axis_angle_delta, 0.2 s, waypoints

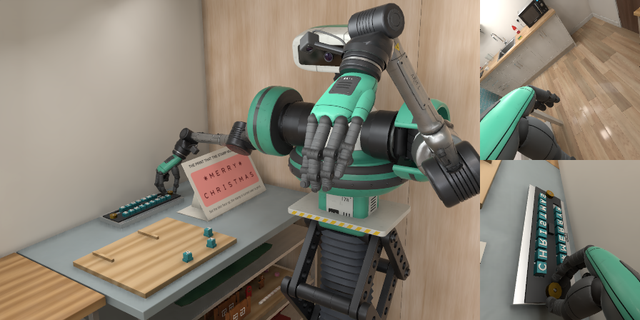R -107 -793 41, 0 0 -100, 89 -46 0, 22, tips 16 25 125, 23 61 125, 7 62 125, -10 40 66, -22 39 60. L 561 248 495, 0 0 -100, -100 0 0, 96, tips 15 12 123, 21 -106 124, 4 -106 125, -13 -107 122, -28 -104 102. Base. Camera 1192 578 728, -75 -59 -29, -61 79 -3

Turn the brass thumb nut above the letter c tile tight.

right position: 0.0 -0.1 0.0; rotation: 0.17 0.79 0.59 0.5; gripper: 0.5; thumb: -0.1 0.2 -0.1; index: 0.0 -0.4 0.0; middle: 0.0 -0.5 0.0; ring: 0.0 0.0 0.0; little: 0.0 0.0 0.0
left position: 0.0 0.0 0.0
base: 0.0 0.0 0.0
